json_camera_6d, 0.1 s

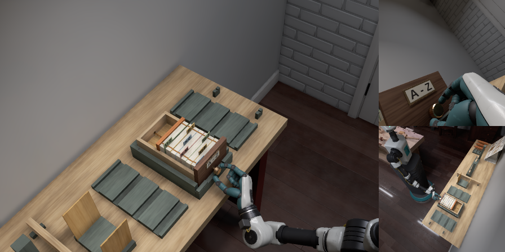R 97 148 1427, -79 -45 43, 50 -87 1, 16, tips 15 25 124, 15 69 126, 6 43 74, -10 41 66, -22 39 59. Base. Camera 2123, -6 -63 -78
{"arm": {"position": [0.097, 0.148, 1.427], "rotation": [-0.366, -0.217, -0.905, 0.496, -0.868, 0.008], "gripper": 0.016, "thumb": [0.015, 0.025, 0.124], "index": [0.015, 0.069, 0.126], "middle": [0.006, 0.043, 0.074], "ring": [-0.010, 0.041, 0.066], "little": [-0.022, 0.039, 0.059]}, "base": [0.000, 0.000, 0.000]}

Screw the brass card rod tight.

{"arm": {"position": [0.097, 0.148, 1.426], "rotation": [-0.374, -0.203, -0.905, 0.490, -0.872, -0.007], "gripper": 0.016, "thumb": [0.016, 0.025, 0.124], "index": [0.015, 0.069, 0.126], "middle": [0.006, 0.043, 0.073], "ring": [-0.010, 0.040, 0.065], "little": [-0.021, 0.039, 0.059]}, "base": [0.000, 0.000, 0.000]}
